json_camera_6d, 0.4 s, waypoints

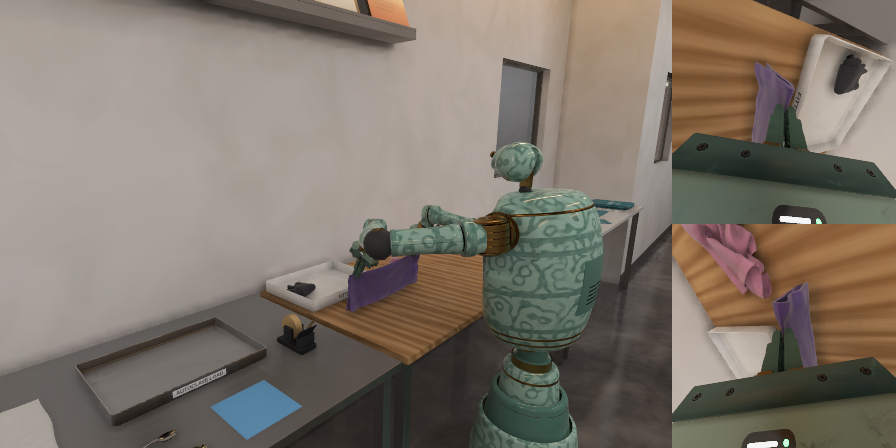R 337 129 1867, -30 81 50, 64 56 -53, 4. L 79 190 1620, -29 82 50, -63 -56 54, 4. Base. Camera 706, -1 -98 -22
{"right": {"position": [0.337, 0.129, 1.867], "rotation": [0.713, -0.163, 0.682, 0.636, 0.561, -0.530], "gripper": 0.004}, "left": {"position": [0.079, 0.190, 1.620], "rotation": [-0.716, 0.156, -0.681, -0.634, -0.555, 0.539], "gripper": 0.004}, "base": [0.000, 0.000, 0.000]}

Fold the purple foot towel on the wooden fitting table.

{"right": {"position": [0.356, 0.161, 1.853], "rotation": [0.713, -0.158, 0.683, 0.604, 0.632, -0.485], "gripper": 0.001}, "left": {"position": [0.099, 0.220, 1.607], "rotation": [-0.715, 0.157, -0.681, -0.606, -0.625, 0.493], "gripper": 0.001}, "base": [0.000, 0.000, 0.000]}
